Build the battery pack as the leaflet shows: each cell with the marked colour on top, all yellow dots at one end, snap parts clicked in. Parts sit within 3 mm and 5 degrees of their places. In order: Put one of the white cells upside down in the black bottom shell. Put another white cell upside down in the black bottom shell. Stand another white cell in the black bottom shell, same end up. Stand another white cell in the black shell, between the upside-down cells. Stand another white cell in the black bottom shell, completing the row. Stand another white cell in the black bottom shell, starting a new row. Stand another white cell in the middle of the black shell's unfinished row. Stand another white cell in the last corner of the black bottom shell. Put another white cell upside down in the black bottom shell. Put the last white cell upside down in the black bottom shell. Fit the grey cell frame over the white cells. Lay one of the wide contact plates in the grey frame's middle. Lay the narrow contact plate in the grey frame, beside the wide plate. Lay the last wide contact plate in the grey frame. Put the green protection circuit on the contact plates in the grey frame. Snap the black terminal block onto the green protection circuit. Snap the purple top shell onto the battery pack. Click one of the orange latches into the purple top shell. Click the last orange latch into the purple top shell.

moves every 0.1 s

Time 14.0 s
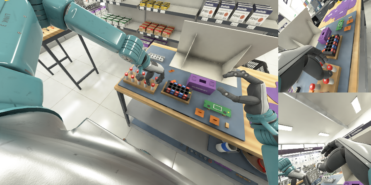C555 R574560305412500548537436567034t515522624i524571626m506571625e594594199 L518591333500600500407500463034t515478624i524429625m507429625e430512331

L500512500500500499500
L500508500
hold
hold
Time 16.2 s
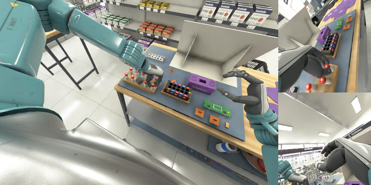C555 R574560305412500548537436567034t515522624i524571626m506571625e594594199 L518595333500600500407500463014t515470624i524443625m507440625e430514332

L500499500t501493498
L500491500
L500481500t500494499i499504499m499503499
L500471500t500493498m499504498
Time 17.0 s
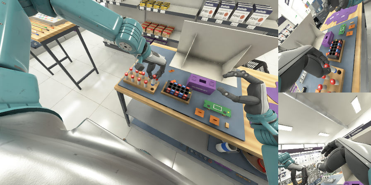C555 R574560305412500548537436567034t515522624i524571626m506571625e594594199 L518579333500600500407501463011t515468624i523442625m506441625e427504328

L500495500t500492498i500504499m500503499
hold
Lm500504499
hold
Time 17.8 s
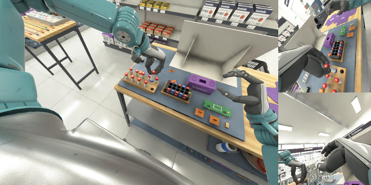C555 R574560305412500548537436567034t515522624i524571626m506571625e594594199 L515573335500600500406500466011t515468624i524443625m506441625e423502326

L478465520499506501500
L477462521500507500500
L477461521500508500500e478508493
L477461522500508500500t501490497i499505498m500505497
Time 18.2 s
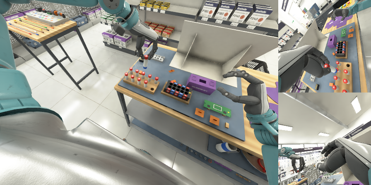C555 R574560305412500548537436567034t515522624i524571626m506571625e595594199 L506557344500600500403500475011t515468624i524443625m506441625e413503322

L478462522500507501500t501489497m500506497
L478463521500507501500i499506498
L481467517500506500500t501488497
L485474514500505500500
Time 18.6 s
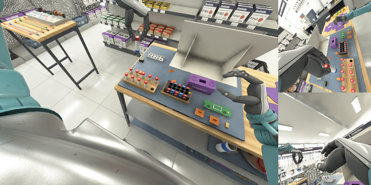C555 R574560305412500548537436567034t515522624i524571626m506571625e594594199 L497542352500600499401500485010t515468624i524443625m507441625e409503320

L490484510
L496493504501502501500
hold
L500500500500500500500t501491497i498504498m499505498
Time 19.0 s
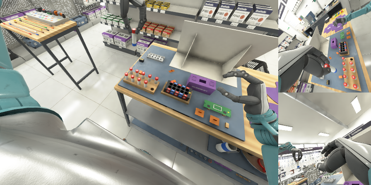C555 R574560305412500548537436567034t515522624i524571626m506571625e594594199 L495538355500600500401500488010t515467624i524443625m507441625e410503320

Lt501493498i499503499m499504499
hold
L498500501500499500500
L492502501498498498500
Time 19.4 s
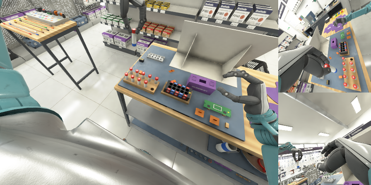C555 R574560305412500548537436567034t515522624i524571626m506571625e594594199 L494538355500600500401500488011t515468624i524442625m506441625e409503320

L485504502496496495500e484507493
L477506502494494492500e477509488
L472508500493492490500e471514484
L470512497491491487500e466521480
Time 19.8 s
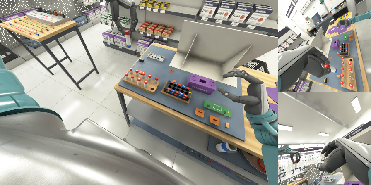C555 R574560305412500548537436567034t515522624i524571626m506571625e594594199 L486540355510599493403509479011t515468624i524442625m506441625e400507315

L472516494489491484500e464528477
L476519489488492481500e465536475
L484521484488493479500e469544475
L495520480488495478500e476547477
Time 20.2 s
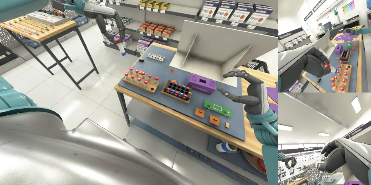C555 R574560305412500548537436567034t515522624i524571626m506571625e595594199 L478546351534592481410526466011t515468624i524443625m506441625e386522305

L505517477489497478500t500490497i499505498m500505497e484548480
R500501500e502501500 L513514475489499480500t500489497i499506498e492551485
Re499500501 L520509473490501481500e499554490
L529503467490504481500e506552494
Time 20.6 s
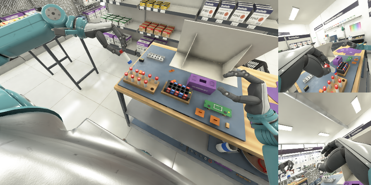C555 R574559305412500548537436567034t515522624i524571626m506571625e595593199 L481552342560575470422545457010t515467624i524443625m506441625e382542299

L531500465491505483500t501493498i499503499m500504499e510543498
L527496471493505487500e510530501
L521494478494505490500e509519503
L514494485496504494500
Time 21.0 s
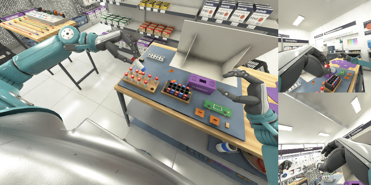C555 R574560305412500548537436567034t515522624i524571626m506571625e594594199 L494550327572554457431558456011t515468624i524443625m506441625e386556299

L507497492498502497500
hold
hold
hold
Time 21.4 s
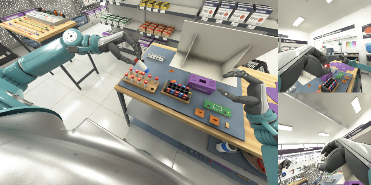C555 R574560305412500548537436567034t515522624i524571626m506571625e594594199 L496550325573551454432559456011t515468624i524443625m506441625e387557300

R494500504 L510503500498499496500
R487500508 L522507500495498493500
R479500511 L536511500493498489500
R477500512 L545513500491498487500
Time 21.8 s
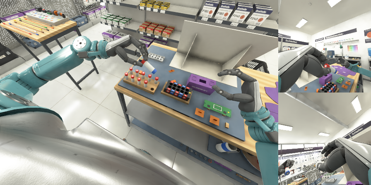C555 R569560308412500548537436567034t515522624i524571626m506571625e593595202 L505552325578541453438562451011t515468624i524443625m506441625e393566302

R478500511 L550514499490497485500t501490497i499505498
R483500509500499500500 L552515499489497485500t501489497m500505497e551548498
R490500505 L552515498489497485500t501488497m500506497e555547492
L550515498490497486500e558543484
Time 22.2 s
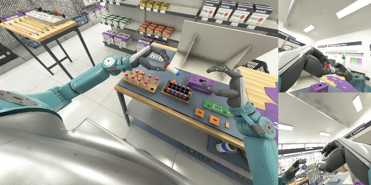C555 R562560312412500547536436567034t515522624i524571626m506571625e591596205 L526557324586516451453565440010t515467624i524443625m506441625e414586302

R500500500 L541512499492497488500
L530509499494498492500
L516506499496499496500
Lt501493498i499504499m500504499
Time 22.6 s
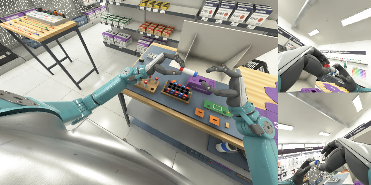C555 R562560312412500547536436567034t515522624i524571626m506571625e591596206 L539560324588501452463564433010t515467624i524443625m506441625e431597295

hold
hold
hold
hold
hold
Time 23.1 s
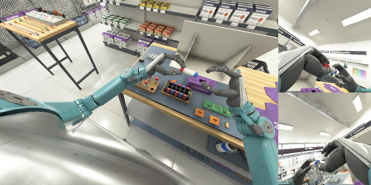C555 R562560312412500547536436567034t515522624i524571626m506571625e591596206 L540560324588500453463564433011t515468624i524443625m506441625e431597295

R493503504501501502500
R485506509502501504500
R480505511e484509510
R482502510501501502500e491504509
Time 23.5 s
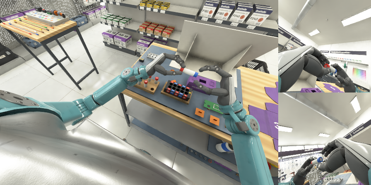C555 R556561315412496548539436566034t515522624i524571626m506571625e585599208 L540560324588500453463564432011t515468624i524443625m506441625e431597295

R490499506e496502505
R496500502e498501502
hold
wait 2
Rt500504501i500494500m500496501
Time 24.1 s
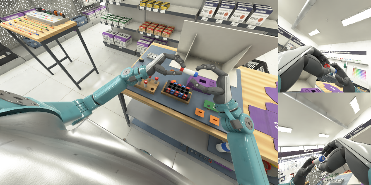C555 R554561316413495549540436565034t515522624i524571626m506571625e584599210 L540560324588500453463564433011t515468624i524443625m506441625e431597295

hold
Rt500505500i500494500m500495500
Rt500506500i500494500m500494500
Rt500506500i500494500m500494500
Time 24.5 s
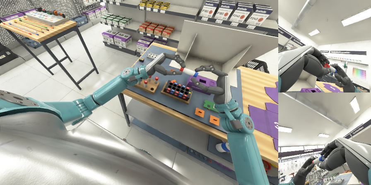C555 R554561316413495549540436565020t515528625i524563626m506564626e584599210 L540560324588500453463564433011t515468624i524443625m506441625e431597295

Rt500505500i500494500m500495500
Rt500506500i500494500m500494500
Rt500501500m500494500
Ri500499499m500494499
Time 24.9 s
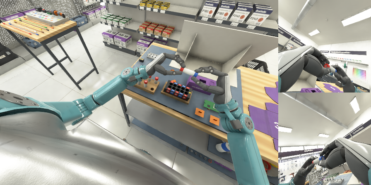C555 R554561316413495549540436565013t515530625i524558626m506558626e584599210 L540560324588500453463564433011t515468624i524443625m506441625e431597295

Rt500507498i499496499m500499499
Rt501513496i499495498m500498498
Rt501514496i499494498
Rt501512497m500496498
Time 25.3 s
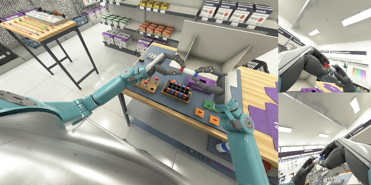C555 R554561316413495549540436565011t515533625i524558626m506559626e584599210 L540560324588500453463564433011t515468624i524443625m506441625e431597295

Rm500495498
hold
hold
Ri498493498e496501501
Rt501512497e489504502
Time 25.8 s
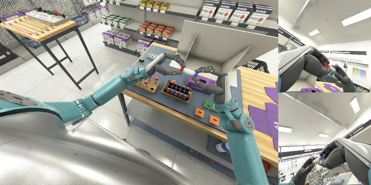C555 R554561316413495549540436565011t515533625i524558626m506559626e584600210 L540560324588500453463564433011t515468624i524443625m506441625e431597295

Rt501512496e483507504
R500500500t501513496m500495497e480508505
Re482507505 Lt501496499i499502499m500502499
Ri499492497e487504504 Lt500499500i500501500m500501500
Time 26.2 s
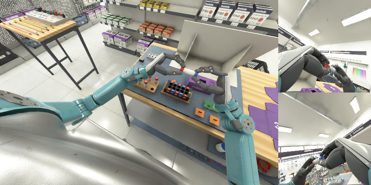C555 R554561316413495549540436565011t515533625i524558626m507559625e576602211 L540560324588500453464564433011t515468624i524443625m506441625e431597295

Lt500501500i500499500m500499500
Lt500502500i500498500m500498500
Rt502514496m499494498 L495500503t500502500i500497500m500497500
L485501508501500501500t500503500i500497500m500497500
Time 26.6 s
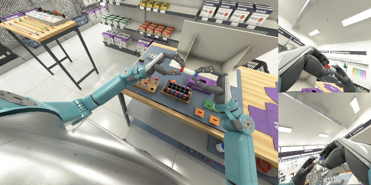C555 R554561316413495549540436565010t515533625i525558626m507559625e575603212 L539560324588500453464564433016t515470624i524441625m506439626e431597295

R501500500498500498500 L480503512503500505500t500507500i500490500m500491500
R502501500496501496500m500494497 L483506513506500510500t500507500i500489500m500491500
R503503501494502492500 L490508511508500514500
R503505503491503489500 L494510508509500517500
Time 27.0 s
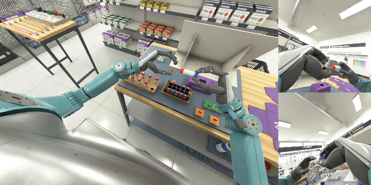C555 R555563317414505550536437569010t515533625i525558626m506558625e580601210 L532563329587518453453564438033t514477624i524430625m507429626e422590301

R502505505488503487500 L496510507509500517500
R501505505487504486500e553467496 L496510507509500517500e479462528
R501505505488504486500 L497510507509500517500
R501504504488504486500 L496510507509500517500
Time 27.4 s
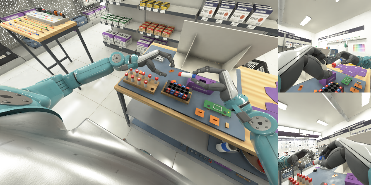C555 R555566319420531551528444578010t515533625i525558626m506558625e600589209 L531569332579545458438558447034t514478624i524429625m507429626e413575312

R501505505488504486500 L496510507509500517500
R502505506487504486500 L497510507509500517500
R501506506487504486500 L497510507509500517500
R501505506487504486500 L497510507509500517500
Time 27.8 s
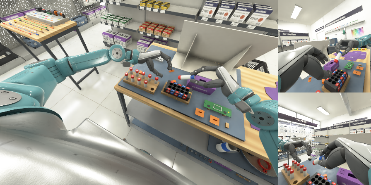C555 R556569321432556547522454586010t515533625i525558626m506558625e604585213 L529574335565567465425548453034t514478624i524429625m507429626e411562320

R501506506488504486500 L497510506509500517500
R501506507488504485500t503515495i498492497 L498510506509500517500e507481511
R500506507487504485500 L498511506510500517500
R499505507487504485500 L498511507510500517500
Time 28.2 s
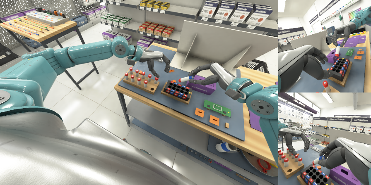C555 R557573324448576539519466592010t516533624i525558626m506558625e605581223 L527580338546585475415534459034t514478624i524429625m507429626e413554324

R499506506488504486500 L499511506509500517500
R500506506488504486500 L499511506509500517500
R500507507487504486500 L499511506509500517500
R499507507487504485500 L498511506509500517500
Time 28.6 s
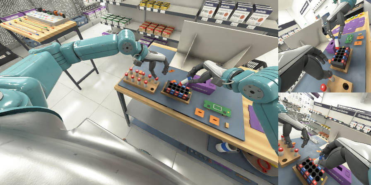C555 R558576326467591526519479596010t516534624i525558626m506558625e604575235 L526585341524596487409517463034t514478624i524429625m507429626e420551328

R499507507488504485500 L498512505509500517500
R499506507488503486500 L499513505509500516500
R499507507487503486500 L499516505508500513500
R499508507487504486500e491478528 L499521503505500509500
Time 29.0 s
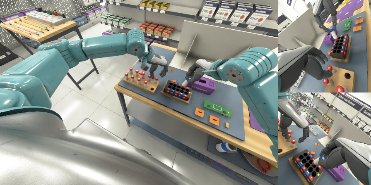C555 R558580328488599510521493598010t516534624i525558626m506558625e600568247 L524591344503600499407503464034t514478624i524429625m507429626e427550331

R499508506490504488500 L499518501503500505500
R500508505492502491500 L500510500
R500507503495501494500
hold
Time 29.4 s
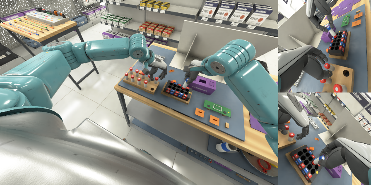C555 R559583329500600500524500597010t516534624i525558626m506558625e597563254 L524595344500600501407500464034t514478624i524429625m507429626e429551331

R500501500
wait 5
R500501501
R499502501
hold
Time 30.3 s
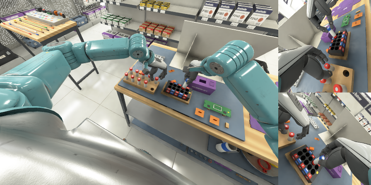C555 R558583330500600500524500597010t516534624i525558626m506558625e597563254 L524595344500600501407501464034t514478624i524429625m507429626e429551331

R499502500
R500502500
R500503500
R500503500
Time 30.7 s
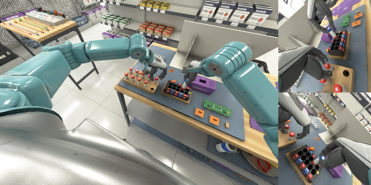C555 R558584330500600500524500597010t516534624i525558626m506558625e597564254 L524595344500600501407501464034t514478624i524429625m507429626e429551331

R500504500
hold
hold
hold
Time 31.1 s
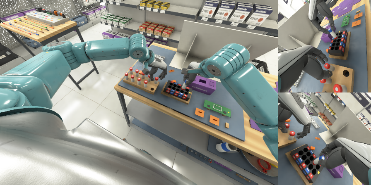C555 R558585330500600500524500597010t516534624i525558626m506558625e597564254 L524595344500600501407501464034t514478624i524429625m507429626e429551331

R501509499501500501500
R501517498502500501500
R501521499 L500500500
R500519500i497490497m500495498
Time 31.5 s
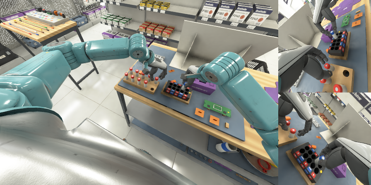C555 R559591329499600502524498597010t516534624i525558626m506558625e597568251 L524595344500600501407501464034t514478624i524429625m507429626e429551331

R500512500
hold
R500500500
hold
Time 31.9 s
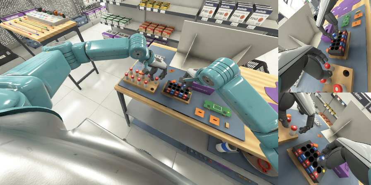C555 R559594329499600502524498597010t516533624i524558626m507558625e597569250 L524595344500600501407501464034t514478624i524429625m507429626e429551331

hold
R500500500500500501500t501507498i499495498m500497499 Lt501494500i500505500m500506500
Rt500501500i500499500m500499500
Rt500499500i500501500m500501500 Lt500494500i500505500m500506500
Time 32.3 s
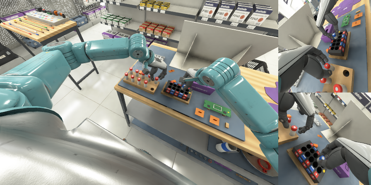C555 R559594329498600502524499597011t515532625i524558626m507559625e597569250 L524595344500600501407501464026t515474625i524433625m507433626e429551331

R500498500t500499500i500502500m500502500 Lt500495500i500505500m500506500
R500489499501500501500t500498500i500503500m500503500 Lt500495500i500505500m500506500
R501477498503499503500t500498500i500503500m500503500 Lt500496500i500505500m500506500
R502466495507498507500t500493499i499509499m500508499 Lt500495500i500505500m500506500
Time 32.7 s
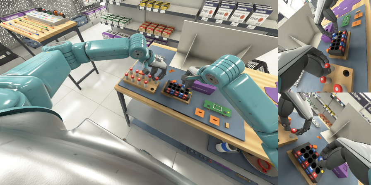C555 R558591329497600503523498597016t515530625i524561626m507561626e598568250 L524595344500600501407501464016t515469625i524438625m507439626e429551331

R503459492510497511500t500491499i499511499m500510499e517494488 Lt500500499i500505500m500506500
R504456491511496513500t500493500i500508500m500508500e518494485 Lt500498499i499501500m500502499
R504455492512496514500t500497500i500504500 Lt500492498i499502499m500503498
R503456492512496514500 Lt501486496i499503498m499504497
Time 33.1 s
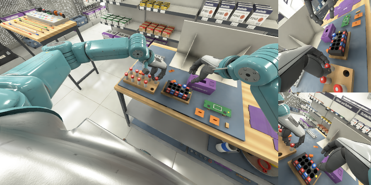C555 R559571326479596519520485597034t515522624i524571626m507571625e604566244 L524595344500600501407501464013t515469624i524440626m507442626e429551331

R503457491512496514500 L500498500t501485496i499506498m499506497
R504456491512495514500 L500488500
R503456492512495514500 L500477500499500499500m500506497e499488503
R503457492511496514500 L501472498497500494500i498508497e494489501
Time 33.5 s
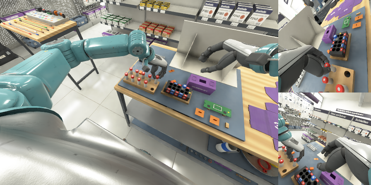C555 R560552323459585533518472594034t515522624i524572626m507571625e608566239 L524590344501600500407501464010t516466624i524439626m506443625e428549331

R503459492511496514500 L503473495494500489500e488495498
R503467492512496514500 L504479493492500485500e486500496
R503479492512496514500 L504486493491500484500
R503499492512496514500 L504490493491500483500
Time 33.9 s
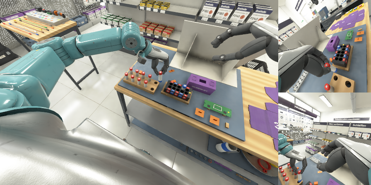C555 R560538320441569543519460590034t515522624i524572626m507571625e610568234 L526581341520598490408515463010t516466624i524440625m506443625e423548330

R502514493512496514500 L504490493491500483500
R502522492512495514500 L505490492491500483500
R503523492512495514500 L505491493490500483500
R503523493512496514500 L505491493490500483500
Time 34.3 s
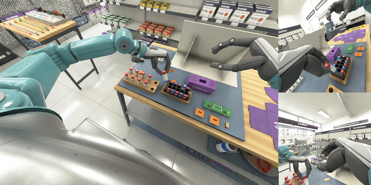C555 R561544317426547548522449583034t515522624i524572626m507571625e605582221 L529576338543588477414531460010t516466624i524440625m506443625e417552327

R502523493512496514500 L504491493491500483500
R501523493512496514500 L504492492491501483500
R502523494512496514500 L505492492491500483500
R502523494511496514500 L505492492491500484500
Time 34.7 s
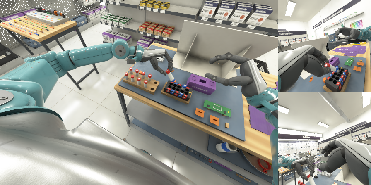C555 R561553314416522550529441575034t515522624i524572626m507571625e595593210 L532572334562571467423546455010t516466624i524440625m506443625e414557323

R502522494511496513500 L505492492491500484500
R501518495510497511500 L506492492491500483500t499488496m500505498
R500513496508498508500 L507492492491500483500
L506492492491500483500
